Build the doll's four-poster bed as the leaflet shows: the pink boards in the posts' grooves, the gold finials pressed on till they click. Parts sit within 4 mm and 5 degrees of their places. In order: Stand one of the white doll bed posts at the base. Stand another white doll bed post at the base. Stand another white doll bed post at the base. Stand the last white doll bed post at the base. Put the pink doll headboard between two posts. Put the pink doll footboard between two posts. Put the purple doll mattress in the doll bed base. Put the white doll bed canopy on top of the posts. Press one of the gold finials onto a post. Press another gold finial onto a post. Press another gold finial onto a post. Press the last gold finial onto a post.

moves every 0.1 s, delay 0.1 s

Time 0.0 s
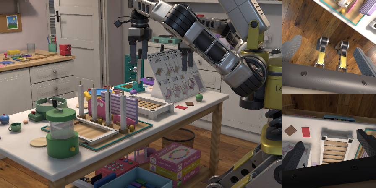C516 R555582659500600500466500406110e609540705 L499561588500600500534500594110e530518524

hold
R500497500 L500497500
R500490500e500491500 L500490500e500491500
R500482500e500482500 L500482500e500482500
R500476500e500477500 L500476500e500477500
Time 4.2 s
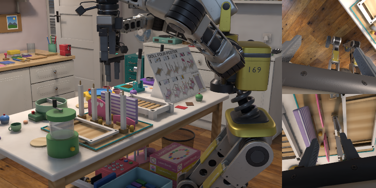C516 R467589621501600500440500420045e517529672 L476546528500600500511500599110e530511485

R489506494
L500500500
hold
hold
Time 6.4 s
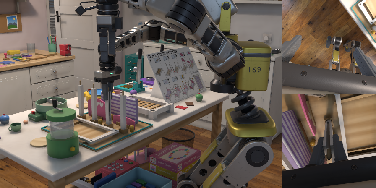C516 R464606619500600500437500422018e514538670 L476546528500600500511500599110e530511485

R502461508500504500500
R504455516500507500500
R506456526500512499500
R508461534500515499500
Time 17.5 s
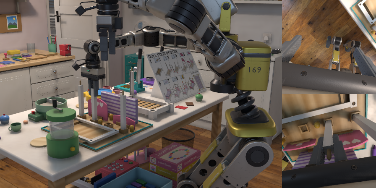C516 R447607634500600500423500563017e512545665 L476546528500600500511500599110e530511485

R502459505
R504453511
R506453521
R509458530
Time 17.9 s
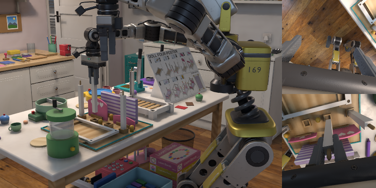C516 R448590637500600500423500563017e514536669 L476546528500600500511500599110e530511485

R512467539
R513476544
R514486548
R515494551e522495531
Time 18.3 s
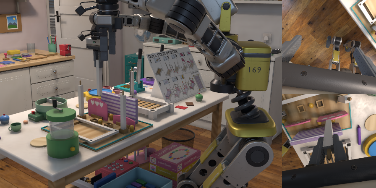C516 R454577657500600500423500563017e521531681 L476546528500600500511500599110e530511485

R516502551500501500500
R515509549
R514519546
R512527543
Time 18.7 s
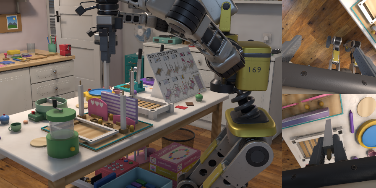C516 R459579676499600500423500564017e531533694 L476546528500600500511500599110e530511485

R511531539
R510531534
R507527523
R504521513
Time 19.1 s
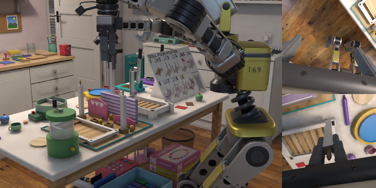C516 R464593692500600500423500564017e536539701 L476546528500600500511500599110e530511485

R502511506
hold
hold
hold
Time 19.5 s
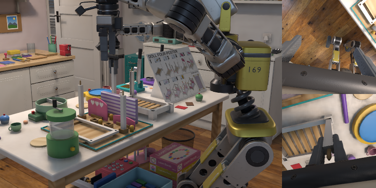C516 R465596694500600500423500564017e537540701 L476546528500600500511500599110e530511485

hold
R500502499
R500506499501501500500
R500509500
R500511500
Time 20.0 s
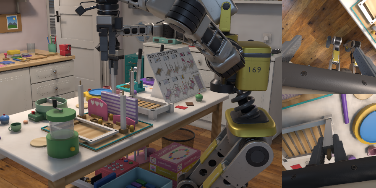C516 R465598694500600501424499565017e537541701 L476546528500600500511500599110e530511485

R500515500
R500517500
R500517500
R500515500
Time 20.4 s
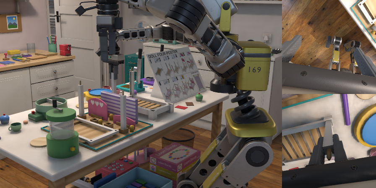C516 R465605694500600501424499565017e536544702 L476546528500600500511500599110e530511485

R500509500
hold
hold
R500500500500500500528
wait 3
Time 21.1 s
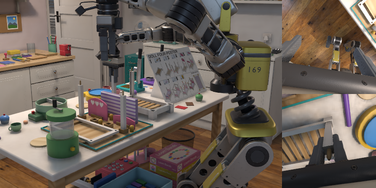C516 R465607694500600501424499565018e536545702 L476546528500600500511500599110e530511485

hold
hold
R500498500
R500488500
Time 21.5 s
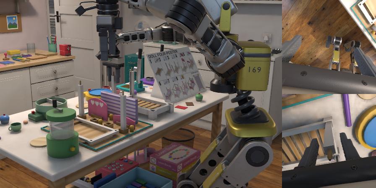C516 R465607694500600501424499565045e536545702 L476546528500600500511500599110e530511485

R499476500
R498466497499500500500
R494463492498499501500
R486472482495499504500
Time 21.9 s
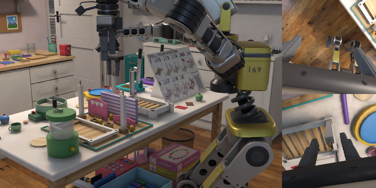C516 R463594692499600499423500564045e536540701 L476546528500600500511500599110e530511485

R477485471492500506500e489494489
R471495463491500508500
R468500459490500509500
R468502458489500509500
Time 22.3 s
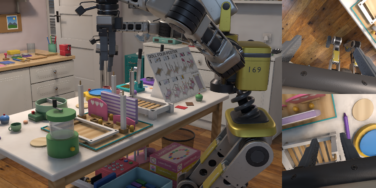C516 R452591677488598486423500564045e530540695 L476546528500600500511500599110e530511485

R467501458489500509500
R467501458489500510500
R467501458489499510500
R469501461490499509500
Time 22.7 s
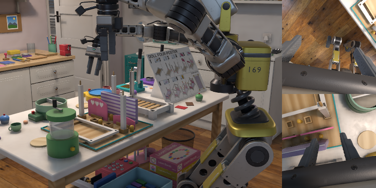C516 R436591657474591469423500563045e523544687 L476546528500600500511500599110e530511485

R472501464491500508500
R479501472493500506500
R485500481495500505500
R492500491497500503500
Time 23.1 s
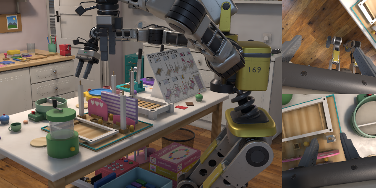C516 R429591647468586461423500563045e518547680 L476546528500600500511500599110e530511485

hold
hold
hold
hold
R500510500
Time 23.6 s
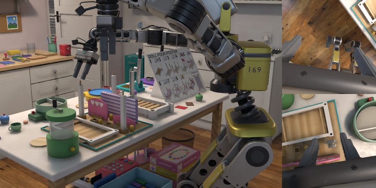C516 R428592646467585460423500563045e518547680 L476546528500600500511500599110e530511485

R500521500
R500530500
R500531500500501500500
R500527500
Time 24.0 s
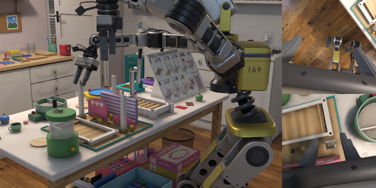C516 R428602646467585460423500564045e518553680 L476546528500600500511500599110e530511485

R500519500
R500510500
hold
hold
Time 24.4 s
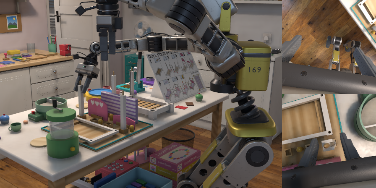C516 R428608646467585460423500564045e518555679 L476546528500600500511500599110e530511485

hold
R500500500500500500460
R500500500500500500460
R500500500500500500469
hold
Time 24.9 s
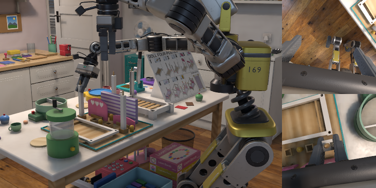C516 R428608646466585460423500564017e518555679 L476546528500600500511500599110e530511485

R500492500
R501479500
R503465501500499500500
R508455502500496500500
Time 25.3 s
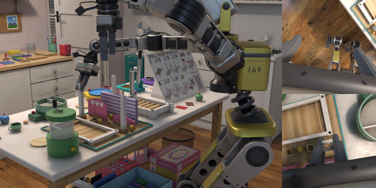C516 R429600646467585460423500564017e518551681 L476546528500600500511500599110e530511485

R516451504500493500500e509474513
R527454506500489500500
R536463509500486499500
R542473510499483499500
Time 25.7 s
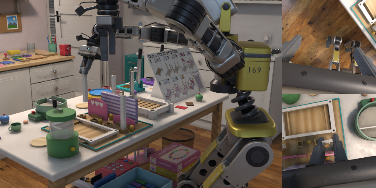C516 R439581649473586456414499552017e524542689 L476546528500600500511500599110e530511485

R545483511499481499500
R546491511500481500500
R546496512500481500500
R547499512499481499500
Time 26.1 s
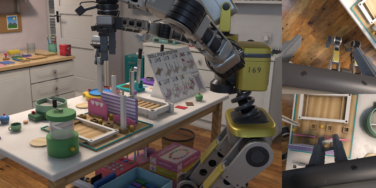C516 R459575654485585450404499527017e535542700 L476546528500600500511500599110e530511485

R546501512500481499500
R546502512500480499500
R546505512500480499500
R547509512500481499500e526505515
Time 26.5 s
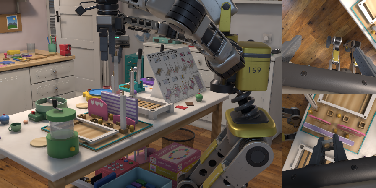C516 R476576658499585448400500502017e546544708 L476546528500600500511500599110e530511485

R547512513500481500500e527503514
R546512513499481500500
R546513513500481499500
R546513513500481499500
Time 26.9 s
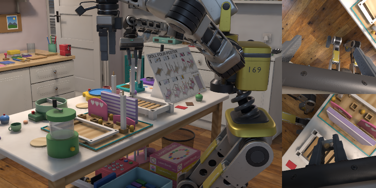C516 R496580664513585449403499475017e558547714 L476546528500600500511500599110e530511485

R546513513500481499500
R546512514500481499500
R546512514500481499500
R546512514500481500500
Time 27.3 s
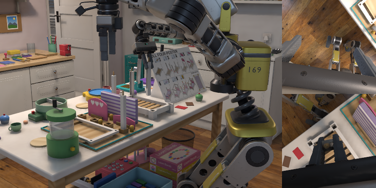C516 R515586670527585455414500449017e570549717 L476546528500600500511500599110e530511485

R544513514500482500500
R542514513500482499500
R535515511500485499500
R523516508500490500500
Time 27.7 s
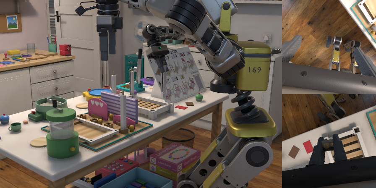C516 R534591676538585464431500428017e583550718 L476546528500600500511500599110e530511485

R513513504500495500500
R505506501
hold
hold
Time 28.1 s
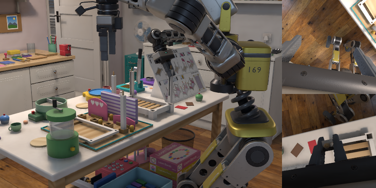C516 R539596677540585466436500424017e586550718 L476546528500600500511500599110e530511485

R500501501
R502503502
R502505502
R501507500
R500509500
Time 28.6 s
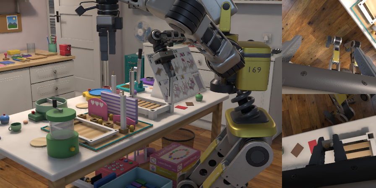C516 R539597678540585466435500424017e586550718 L476546528500600500511500599110e530511485

R500511500
R500514500
R500516500
R500515500
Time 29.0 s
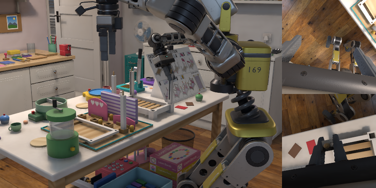C516 R539602678540585466435499424017e586550718 L476546528500600500511500599110e530511485

R500513501
R500508500
R500503500
hold
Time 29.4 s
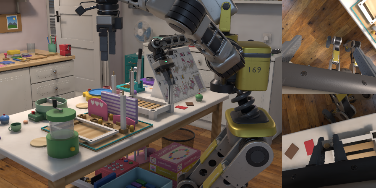C516 R539607678540585466435500424017e586551718 L476546528500600500511500599110e530511485

hold
R500501500500499500528
hold
hold
hold
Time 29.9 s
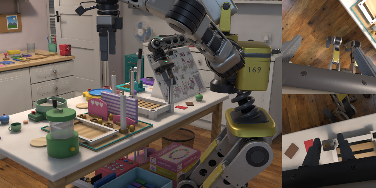C516 R539607678540585466436500423045e585551718 L476546528500600500511500599110e530511485

R500493500
R500481500
R499468499
R497458496501500500500
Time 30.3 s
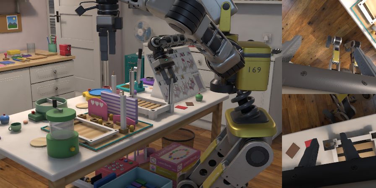C516 R539600678540585466436500423045e586550718 L476546528500600500511500599110e530511485

R491461488502500502500
R482474477503500504500
R474488467504500505500e464495499 Le500500500
R469497462505500506500
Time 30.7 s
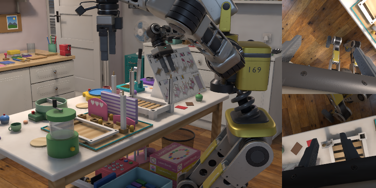C516 R534588671536588470436500423045e576549718 L476546528500600500511500599110e530511485

R468501460506500507500
R468503459505500507500
R467504459505500507500
R467503459505500507500
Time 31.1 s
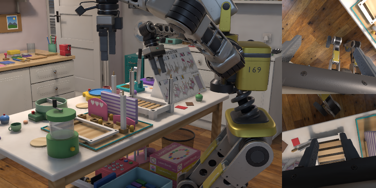C516 R520588653528593477436500423045e555547713 L476546528500600499511500599110e530511485

R467503459506500507500
R467503459506500507500e454490472
R467503459505500507500
R467502459505500508500
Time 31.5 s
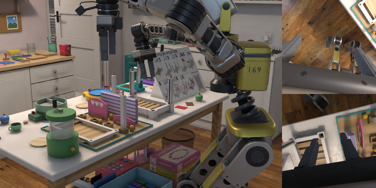C516 R506590636518597486437501423045e535544700 L476546528500600499511500599110e530511485

R467503459505500508500
R466503460505500507500
R467503461505500507500
R469503463505500507500
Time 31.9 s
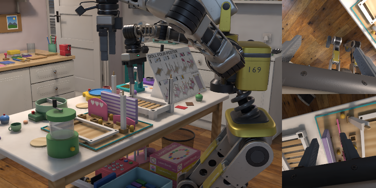C516 R492591618508599494437501423045e520541683 L476546528500600499511500599110e530511485

R474503469504500506500
R481504477503500505500
R488503487502500503500
R495502495
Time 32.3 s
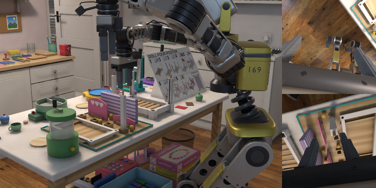C516 R482592605501600500437501423045e514540670 L476546528500600500511500599110e530511485

hold
hold
R500500500
R500506500
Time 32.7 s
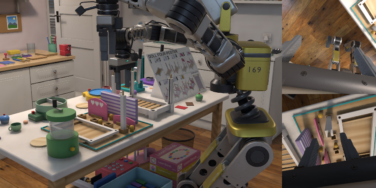C516 R482592605500600500437500423045e513540670 L476546528500600500511500599110e530511485

R500516500
R500525500
R499531500
R500530500
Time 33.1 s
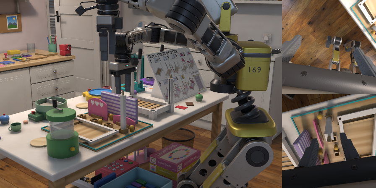C516 R482602605500600500437501423045e513545670 L476546528500600500511500599110e530511485

R500523500
R500514500
hold
hold
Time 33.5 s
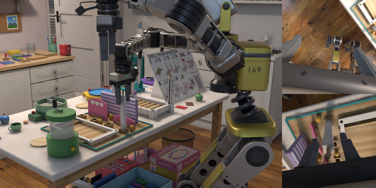C516 R482609605500600500437501423045e513549670 L476546528500600500511500599110e530511485

hold
R500500500
R500500500499500500460
R500500500499500500460
R500500500500500500475
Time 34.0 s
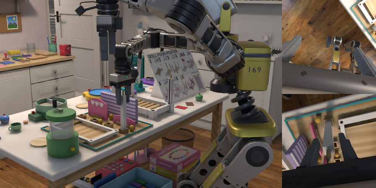C516 R482609605500600499437500423017e513549670 L476546528500600500511500599110e530511485

hold
R500498500
R500487500e500489499
R501475500500501500500
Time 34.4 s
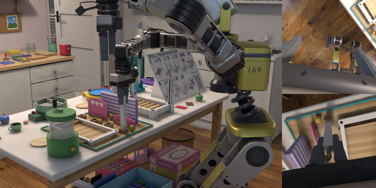C516 R482608605500600500437500423017e513547670 L476546528500600500511500599110e530511485

R506467501500504500500
R513467503500508500500
R524476507500515500500
R533489512500523500500
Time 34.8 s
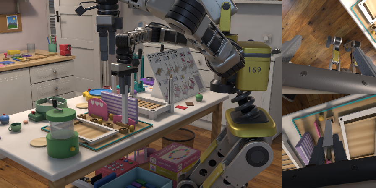C516 R488594606500600500427500431017e515540673 L476546528500600500511500599110e530511485

R531496520500527500500
R524498527500528499500
R518499531500528499500
R516499532500528499500
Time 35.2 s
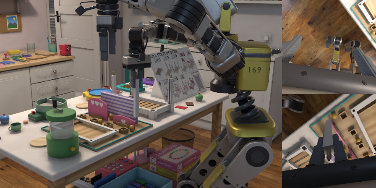C516 R498593615500600500408500461017e522539686 L476546528500600500511500599110e530511485

R515499533500528500500
R515499533501529500500
R515499533501529500500
R516499533500528499500e530498526
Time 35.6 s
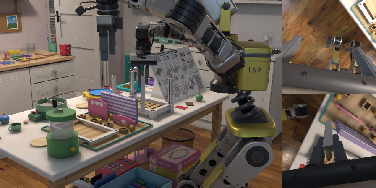C516 R504592630499600500400499503017e533539698 L476546528500600500511500599110e530511485

R516499533500528499500
R515500532500528500500
R514502531500527500500
R513505529501524500500
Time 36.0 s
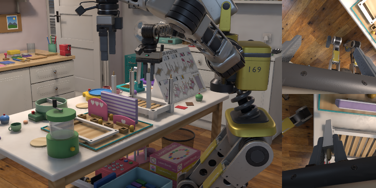C516 R511592644500600500410500544017e547540708 L476546528500600500511500599110e530510485

R510509522501518499500
R507512513500511499500
R503508506500506500500
hold
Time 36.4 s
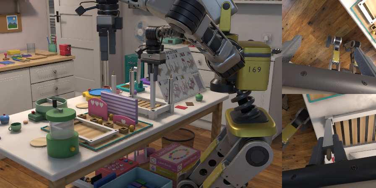C516 R515596652500600500423500564017e555543712 L476546528500600500511500599110e530510485

hold
hold
R500503500
R501507500500499501500
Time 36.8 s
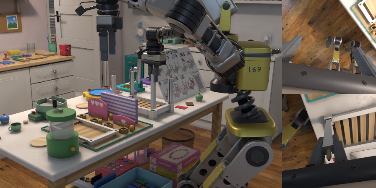C516 R515597652500600500424500564017e554543712 L476546528500600500511500599110e530510485

R501510500
R500512500
R500515500
R500517500
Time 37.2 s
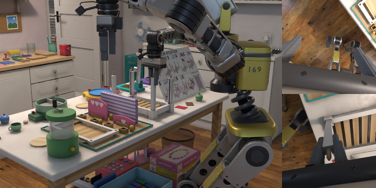C516 R515602652499600500423499564017e555545712 L476546528500600500511500599110e530510485

R500517500
R500515500
R500509500
hold
